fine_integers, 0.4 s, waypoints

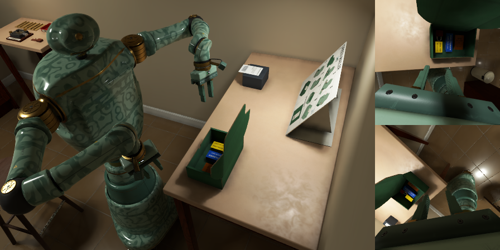R 428 -146 238, 8 26 -96, -49 -83 -26, 40. L 397 258 243, 19 -20 -96, -13 -98 18, 40. Base. Camera 911 -504 983, -47 55 -69, 83 55 -12
42844,-14585,23761,-27727,7413,-161,4011,39663,25800,24342,29313,-1657,2960,3971,0,0,0

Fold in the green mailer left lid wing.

48168,-6891,22757,-24691,11771,1439,4011,42806,29754,23420,27500,-8357,4287,3971,-11,2,0
